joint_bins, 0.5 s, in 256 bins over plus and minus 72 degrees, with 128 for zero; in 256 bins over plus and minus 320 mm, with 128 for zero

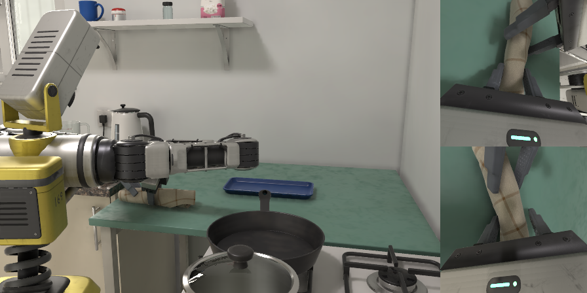R joints 83 69 -91 136 51 -70 -4, 421 -214 36, 56 9 -82, 81 -24 53, 61. L joints 90 1 -105 60 -35 60 -61, 443 -152 34, -35 -64 -68, -94 27 23, 41. Torso joints 370. Base. Camera -898 -419 484, 98 -1 -21, -1 -100 -1

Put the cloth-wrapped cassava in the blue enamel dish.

128 128 128 128 129 128 128 66 128 128 128 127 128 129 128 146 128 128 128 128
